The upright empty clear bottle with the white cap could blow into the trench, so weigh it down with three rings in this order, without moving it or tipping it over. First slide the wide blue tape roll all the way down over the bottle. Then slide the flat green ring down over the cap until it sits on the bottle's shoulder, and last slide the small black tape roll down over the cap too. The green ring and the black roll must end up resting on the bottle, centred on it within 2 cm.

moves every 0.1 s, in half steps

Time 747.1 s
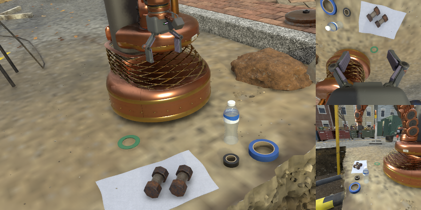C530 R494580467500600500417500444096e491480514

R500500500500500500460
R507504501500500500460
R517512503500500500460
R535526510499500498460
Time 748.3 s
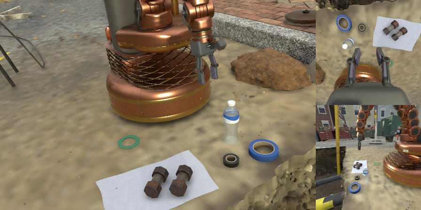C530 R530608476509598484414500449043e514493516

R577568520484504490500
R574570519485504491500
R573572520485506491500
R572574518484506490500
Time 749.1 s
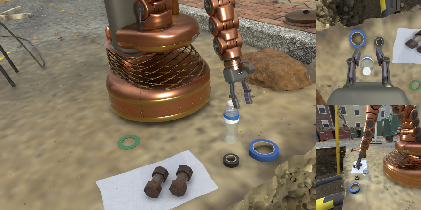C530 R561641483518591463410500456043e541522517

R561584518485504491500
R562582516483504492500
R562582516483506492500
R562582516485504491500
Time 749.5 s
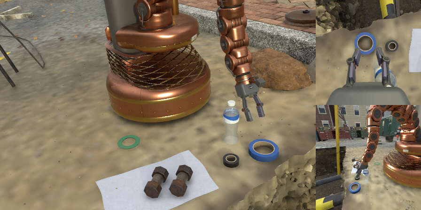C530 R575659487520586453409499459043e555543521

R562582516488504492500
R556576516491502495500
R550564514494502496500
R537548509
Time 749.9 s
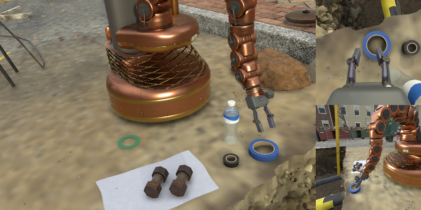C530 R586675490522582448408500461043e567561528

R523532507
R512516503
hold
R502500499
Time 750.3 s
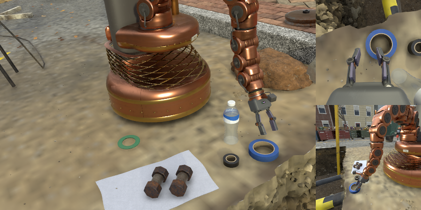C530 R588678491522582447408500461043e570566530

hold
hold
R502500499
R503504492
R506510484
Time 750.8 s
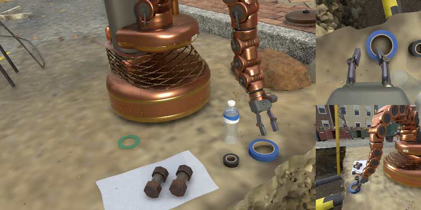C530 R589678489522582448408500461043e570567530

R510518478
R511524475
R508528479
R505530487
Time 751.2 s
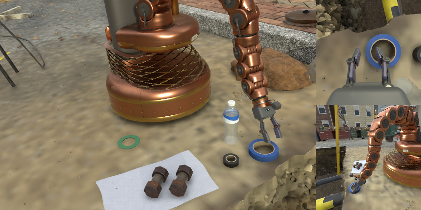C530 R591684484522582448408500461043e570572527

R503528497
R502524499
R500520500
R498516501
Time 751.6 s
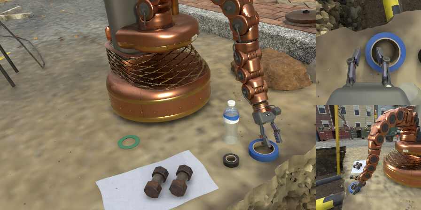C530 R591689484522582448408500461043e570578527

hold
R500502500
hold
hold
R501500502500500500460
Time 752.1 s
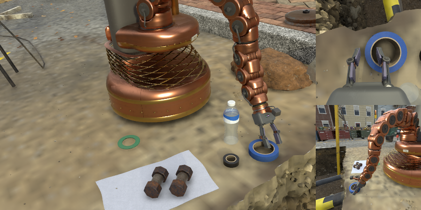C530 R591690484522582448408500461043e570579527

R500500500500500500460
R500500500500500500460
R500498500500500500460
hold
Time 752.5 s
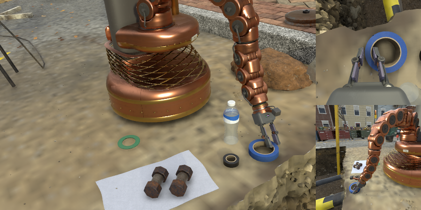C530 R591690484522582448408500461025e570579527

R500500500
hold
hold
R500500500
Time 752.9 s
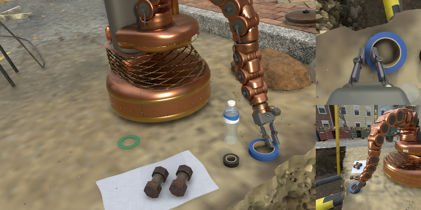C530 R591690484522582448408500461018e570579527

R500490500
R500478500
R500460500
R500446500
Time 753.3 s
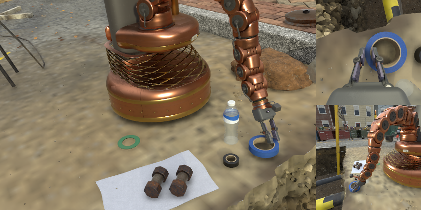C530 R591683484523582448408500461018e570574527

R501426497498500501500
R500412500499502503500
R498404505499504503500
R496400511497506503500
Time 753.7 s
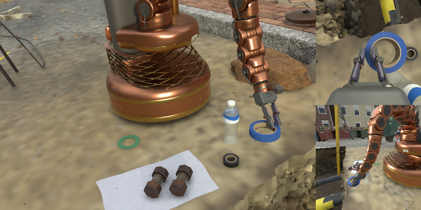C530 R591664485521582446407499462018e569556528

R488406523498506505500
R485410535500506504500
R481414546500504504500
R480420548498504505500
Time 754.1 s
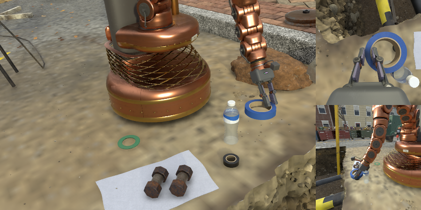C530 R588645494517582445406497465018e568536535

R481432546
R486444537499504503500
R487464525
R495476513e491478509
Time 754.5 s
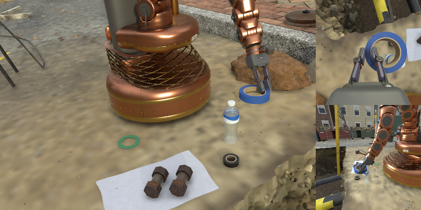C530 R585634501515582445406495467018e567524544

R498488505e491490500
R499496503e498498501
Re502500504
hold
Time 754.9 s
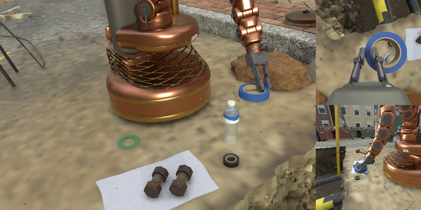C530 R585633501515582445406495467018e566523544

hold
R488500503
R472502506
R450508510
R434514515
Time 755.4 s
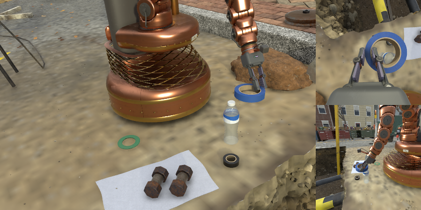C530 R579634503515582445406495467018e561523541

R433520513
R441528511
R462538508
R482546504
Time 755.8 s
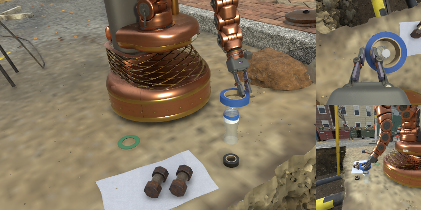C530 R567640505515582445406495467018e552529534

R492550501
R498546501
R500544500
R500544500
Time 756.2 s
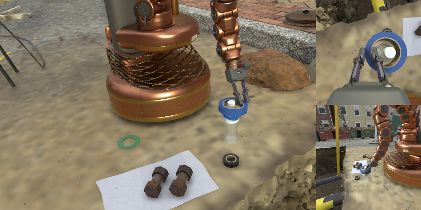C530 R566651505515582445406495467018e554540531

R500544500
R499546503
R497550503
R500552500
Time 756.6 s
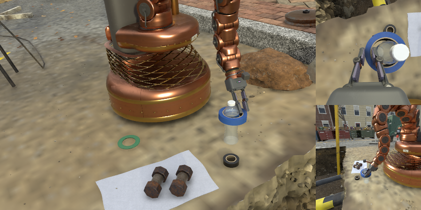C530 R566661505515582444406495467018e556551530

R500554500
R500556500
R501554502
R501556502
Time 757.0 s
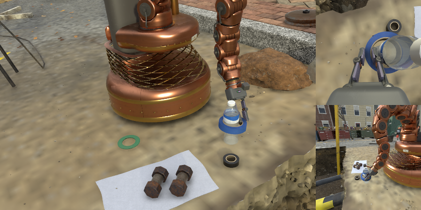C530 R566673505514582444406494467018e559562531

R500552500
R500546500
R501548502
R499544503
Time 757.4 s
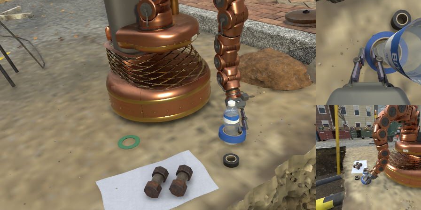C530 R566683505515582445406495467018e561573532

R500532500
R500522500
R502512499
hold
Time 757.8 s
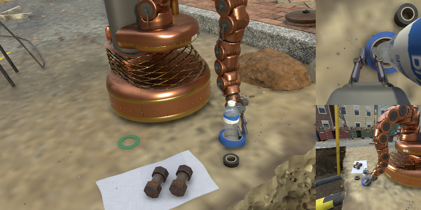C530 R566689505515582444406495467018e562578534

hold
R501504502502500499510
R501504502502500499505
hold
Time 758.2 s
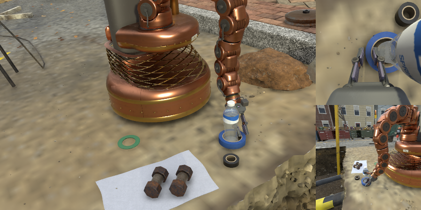C530 R566690505515582445406495467023e562578534

hold
R499494503
R500486509
R498478516
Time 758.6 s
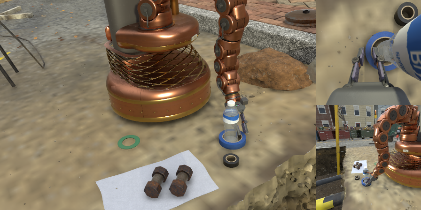C530 R566688507515582445406495467023e562577534

R498472521
R499464527
R499454542
R493446547503500501500
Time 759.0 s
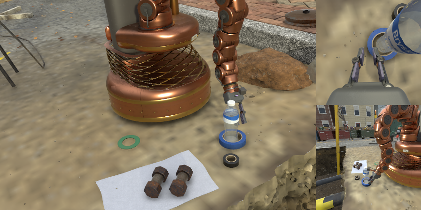C530 R565679514515582445406496467023e561570536

R478446543508500503500
R452456535516500506500
R427468518523502507500
R410482506530502508500
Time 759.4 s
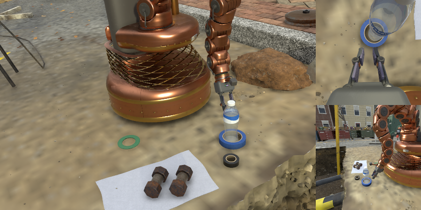C530 R555671521512588454406496467023e553558531

R406488488532500507500
R402496477535500508500
R399502467538502511500
R400502460538504511500
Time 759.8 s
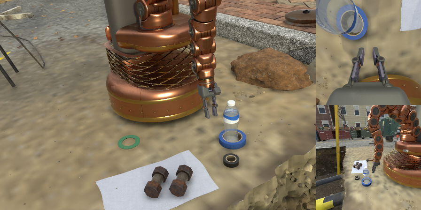C530 R532669515506598480406499467023e533550514

R402502454535508508500
R406506457530516508500
R404508462522526505500
R400510468512534503500
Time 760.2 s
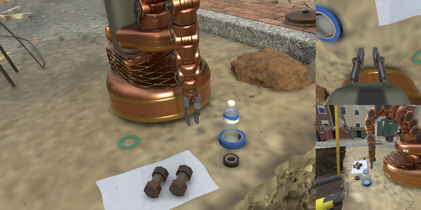C530 R512670507501600499402501481023e513547501

R396512479505538502500
R393514487501538502500
R391516497499538503500
R392516503499538503500
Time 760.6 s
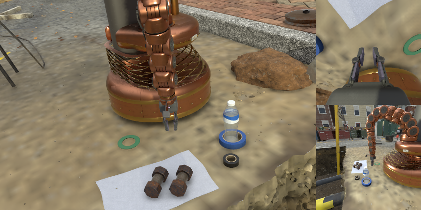C530 R489673505501600500400501509023e488550497

R391516508501538502500
R391518512501538502500
R392518518499538503500
R397518520499534503500
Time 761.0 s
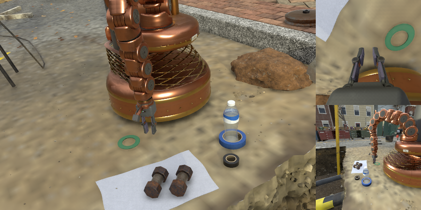C530 R468677508501600500406501533023e462554499

R407516518499526503500
R422512516501516502500
R446508511
R468506508501502502500
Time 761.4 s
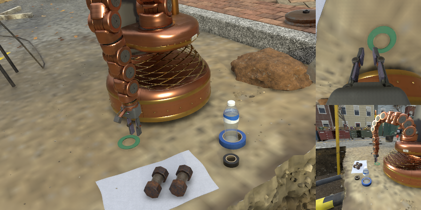C530 R451679511501600500411501545023e445557504

R486504504
R496502502
hold
hold
R500514500500500500519
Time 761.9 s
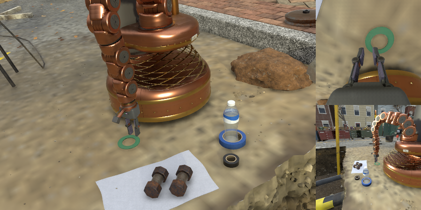C530 R450680511500600500411500545023e444557504

R500528500
R500538500
R499540498
R499538498
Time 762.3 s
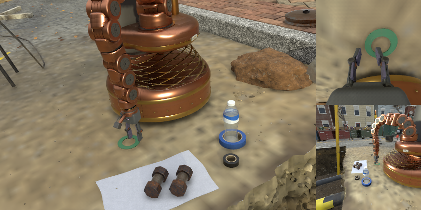C530 R450688511500600501411500545042e444565503

R500534500
R500526500
R500518500
R500510500
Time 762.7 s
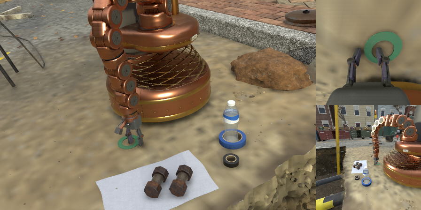C530 R450694511500600500411500545042e443571503

hold
hold
R501502502500500500490
R501502502500500500490
R501502502500500500490
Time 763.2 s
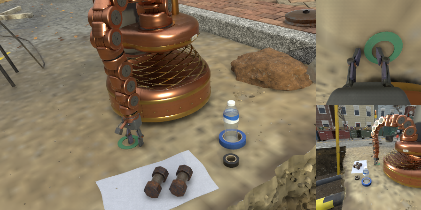C530 R450694511500600500411500545040e443571504

R500502500500500500490
R498504501500500500490
R498504501500500500490
R501504502500500500490
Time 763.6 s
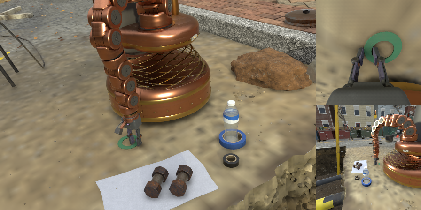C530 R450694511500600500411500545024e443571504

R501504502500500500475
hold
hold
R501498502
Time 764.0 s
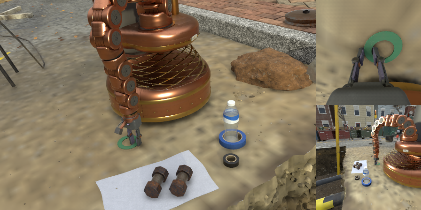C530 R450694511500600500411500545024e443571504

R503486501
R505468498
R511450495
R529438491500496500500
